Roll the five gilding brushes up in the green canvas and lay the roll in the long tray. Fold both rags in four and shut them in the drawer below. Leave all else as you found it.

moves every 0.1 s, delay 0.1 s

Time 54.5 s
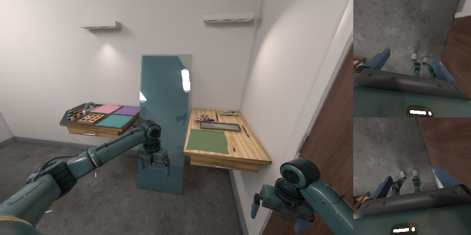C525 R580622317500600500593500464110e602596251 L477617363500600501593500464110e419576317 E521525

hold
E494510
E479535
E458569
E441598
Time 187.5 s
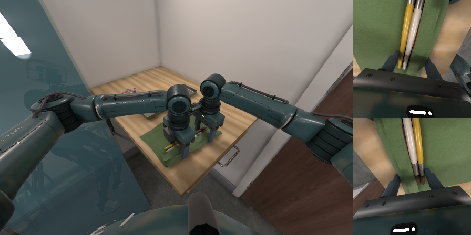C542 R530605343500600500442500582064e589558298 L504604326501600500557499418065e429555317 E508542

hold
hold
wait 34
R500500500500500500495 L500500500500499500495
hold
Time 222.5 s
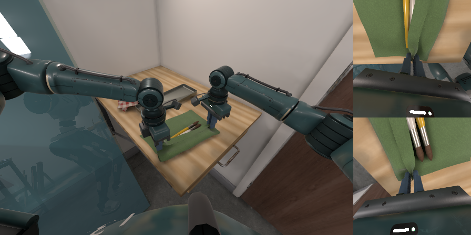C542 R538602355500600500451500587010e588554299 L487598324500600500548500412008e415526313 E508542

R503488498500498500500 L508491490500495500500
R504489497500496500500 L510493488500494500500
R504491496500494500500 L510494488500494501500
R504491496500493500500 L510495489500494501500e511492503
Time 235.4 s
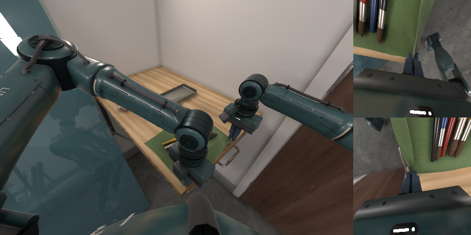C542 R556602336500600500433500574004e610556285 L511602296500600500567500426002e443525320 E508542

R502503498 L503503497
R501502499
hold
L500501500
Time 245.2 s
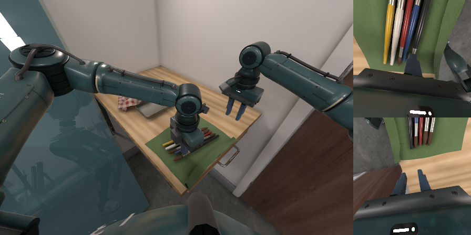C542 R555584349500600500433500574030e602547293 L509600321500600500553500415000e436528319 E508542

L501494500
L501498500500500500519
L502500500
hold
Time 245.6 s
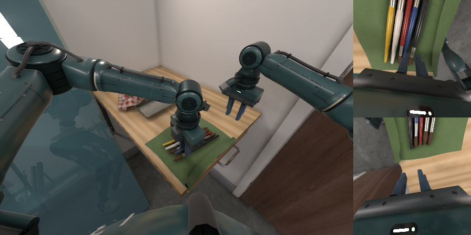C542 R555584349500600500433500574030e602547293 L509598321500600500553500415020e436527319 E508542

hold
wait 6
L497500498500499500500
L493501495500498500503
L489501492501496500500
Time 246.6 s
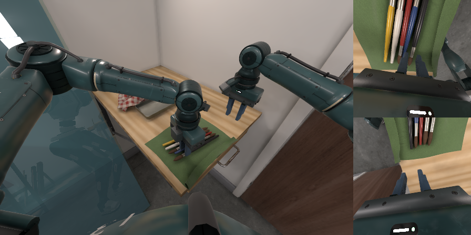C542 R555584349500600500433500574030e602547293 L508598320500600500555500416022e435527319 E508542

L486502489501496500500
L485502488500495500500
L486503490500496500500
L491506494500497500500
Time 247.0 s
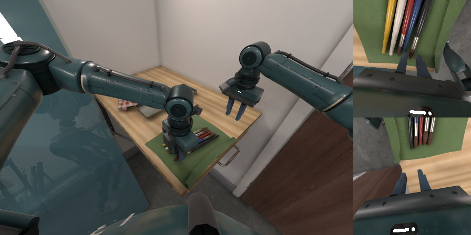C542 R555584349500600500433500574030e602547293 L503599315500600501560500420023e430527318 E508542

L497508497
L500506499
hold
hold
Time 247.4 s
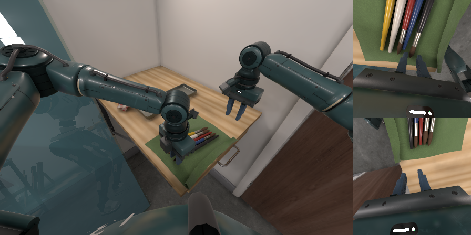C542 R555584349500600500433500574030e602547293 L502602315500600501561500421023e429528318 E508542

hold
L500501500
L500503500
L500505500
L500505500499501500500
L500504500
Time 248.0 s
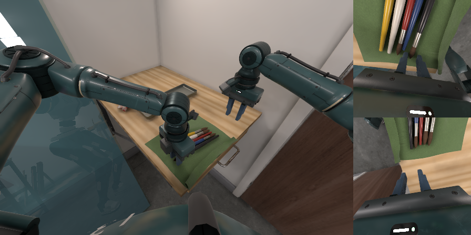C542 R555584349500600500433500574030e602547293 L502603315500600500560500420023e429529318 E508542

L500504500
L500504500
hold
hold
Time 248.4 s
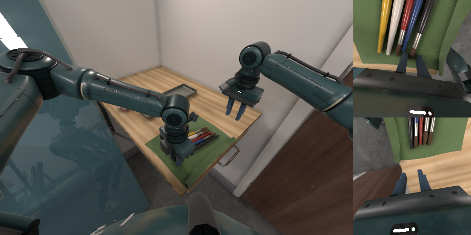C542 R555584349500600500433500574030e602547293 L502605315500600500560500420023e430530318 E508542

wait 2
L502500498
L503499497
L504499496500499501500
L504500496
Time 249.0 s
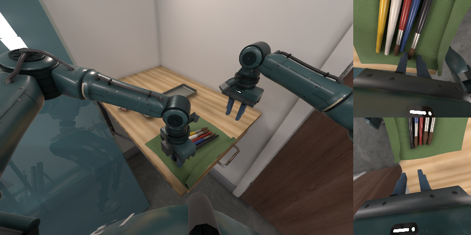C542 R555584349500600500433500574030e602547293 L503605314500600500560500420023e430530319 E508542

L504500496
L504500497e504497501
L505500499e504497501
L505500502e506497500
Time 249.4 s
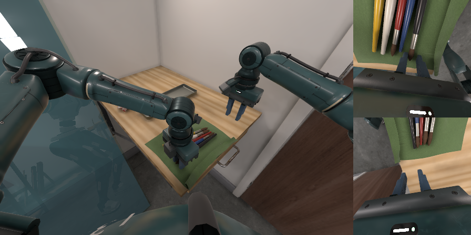C542 R555585349500600500433500574030e602547293 L505605312499600500561500421023e433530319 E508542

L504500504e503499500
L503499505e502500500
L504500504
L505501504
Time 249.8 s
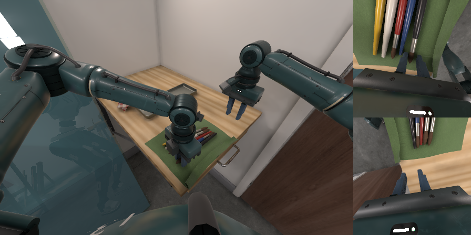C542 R555584349500600500433500574030e602547293 L506604314499600500561500421023e435528319 E508542

L505500504
L504500504
L504500504
L505500504
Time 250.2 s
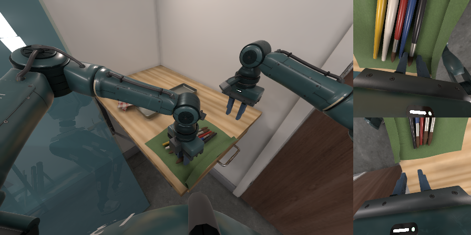C542 R555584349500600500433500574030e601547293 L508604316499600500561500421023e437529320 E508542

L505500504
L504500503
L504500503
L505500504
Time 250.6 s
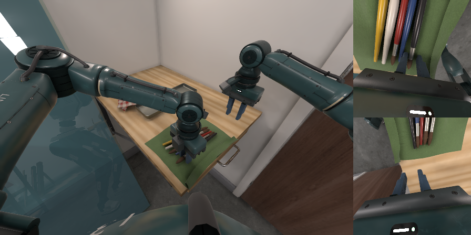C542 R555584349500600500433500574030e601547293 L510604317499600500561500421023e438529320 E508542

L505500504
L504500504
L504500503
L504500503
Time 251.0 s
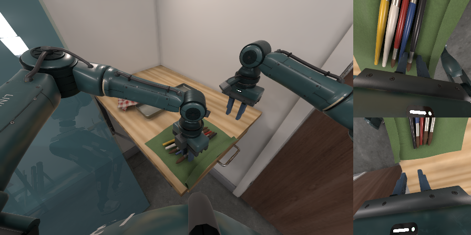C542 R555584349500600500433500574030e602547293 L512604319499600500561500421023e440529320 E508542

hold
hold
hold
L500500501500500500497
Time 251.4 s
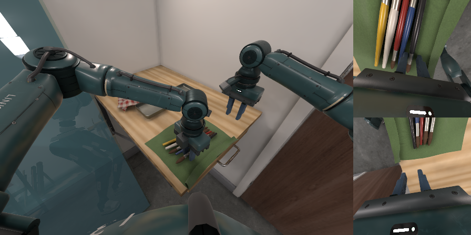C542 R555584349500600500433500574030e601547293 L513604319499600500561500421023e441529320 E508542

L499500501501500499494
L499501501
hold
hold
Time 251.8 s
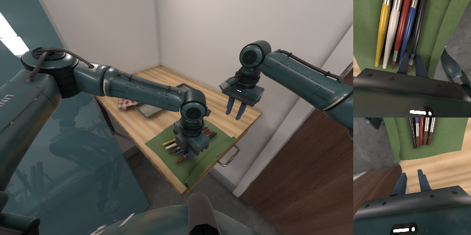C542 R555584349500600500433500574030e601547293 L512604320500600501561500421017e440530320 E508542

L500500500
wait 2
L500500500500500500496
hold
L500500500500500500496
hold
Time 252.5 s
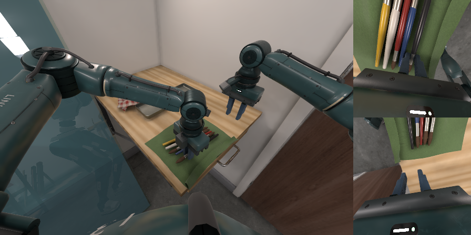C542 R555584349500600500433500574030e601547293 L512604320500600501561500421013e440530320 E508542

L500500500500500500496
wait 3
R496501500500501500508 L500496500
R492503500500503500522 L500492500
R487505499500504500500 L500488500
R484505499500505500519 L500486499499501500500
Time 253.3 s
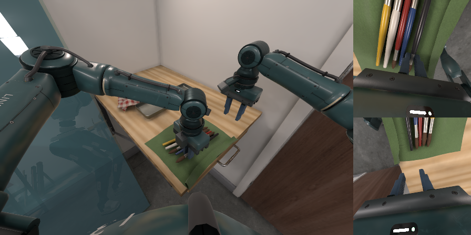C542 R553584349500600500435500576047e600548294 L512602320500600500561500421013e439528320 E508542

R480506497500505499500 L498487496499500500500
R479506496500505499505 L494490493
R477506493500505500500 L492493490500498500500
R476506491500504500503 L491495488500497500500
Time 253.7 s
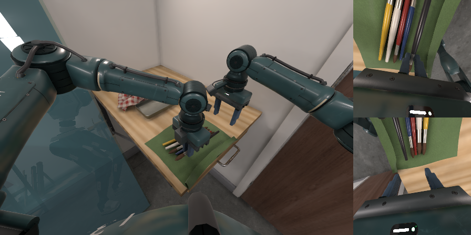C542 R545587348500600500441500580065e595549296 L511597318500600500561500421013e437526319 E508542

R474506490500504500500e490497505 L490497487
R474506490500504500504e491492505 L490497487500498500500
R474505491500504500500e490495505 L490497488500497500500
R475507491500504500503e488502505 L490497488
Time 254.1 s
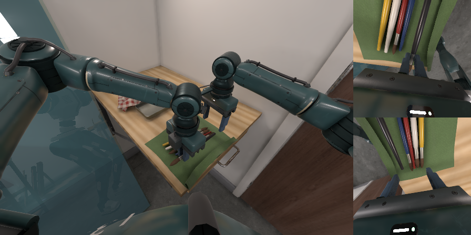C542 R534590344501600500446500584072e591549298 L507596312500600500564500423013e433525319 E508542

R474507491500504501500 L490496487500498501500
R475507490500504500500 L490496487500498500500
R476508490500503500500 L490497487500498500500
R477510491 L490498488
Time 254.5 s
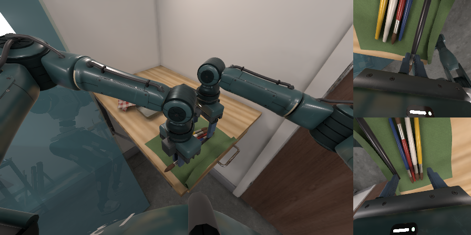C542 R523593340501600500451500587075e585551301 L502595307500600500566500425013e430524318 E508542

R481510492 L492499489
R487508494 L495499492
R493505497 L497500496
hold
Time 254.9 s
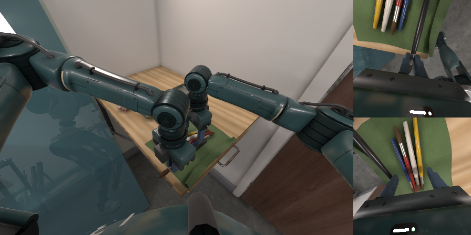C542 R516597337500600500451500587075e581553301 L500594303500600500567500426013e428523317 E508542

hold
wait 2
R500502500
R500505500
R500508500500499500500
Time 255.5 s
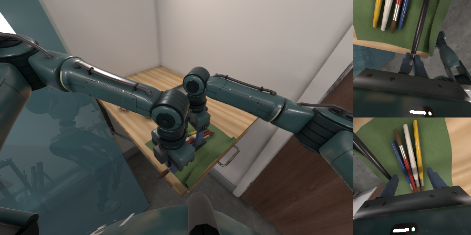C542 R516597337500600500451500587075e581553301 L499594303500600500567500426013e428523317 E508542

R500509501
R500508501500499500500
R499506500
hold
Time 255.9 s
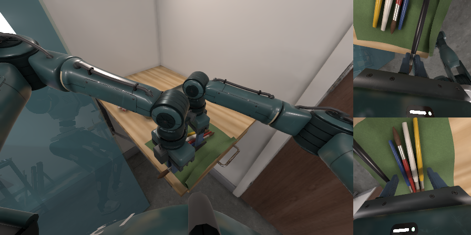C542 R516601337500600500450500587075e581555301 L499594303500600500567500426013e428523317 E508542

R500501500
hold
hold
R500501500
R500503500
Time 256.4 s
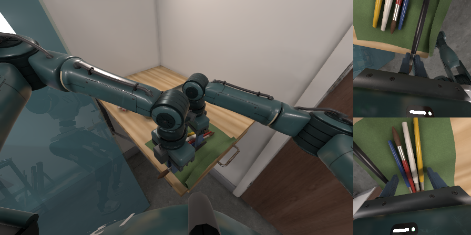C542 R516601337500600500450500586075e581555301 L499594303500600500567500426013e428523317 E508542

R500504500
R500504500
R500504500
R500504499
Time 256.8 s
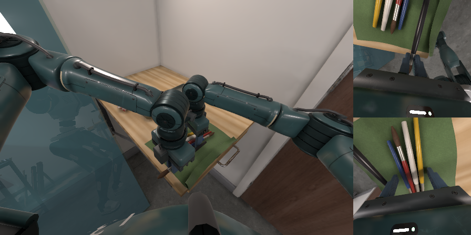C542 R516603337500600500450500586075e581556301 L499594303500600500567500425013e428523317 E508542

R500504499
R500504500
R500503500 L500500500500499500500
hold
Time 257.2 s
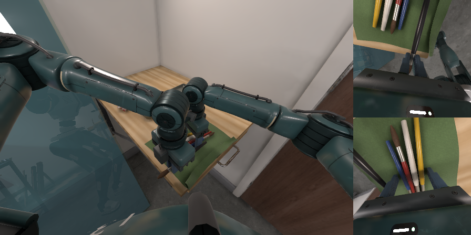C542 R516605337500600500450500587075e581556301 L499594303500600500567500426013e428523317 E508542

R500500499501499500500
R500500500
R500500500500500500500
R500500500500501500497
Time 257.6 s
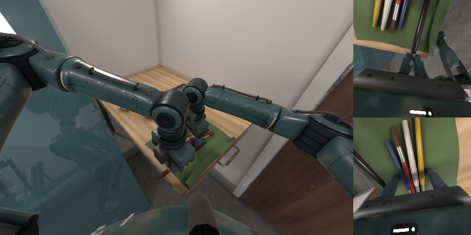C542 R516605337500600501449499586075e581557300 L499594303500600500567500426013e428523317 E508542

hold
hold
hold
R500500500500500500497
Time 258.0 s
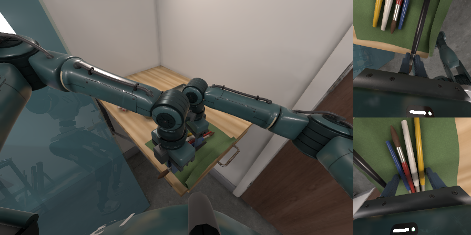C542 R516605337500600501450499586072e581557300 L499594303500600500567500426013e428523317 E508542

hold
hold
hold
R500500500499500500497
hold
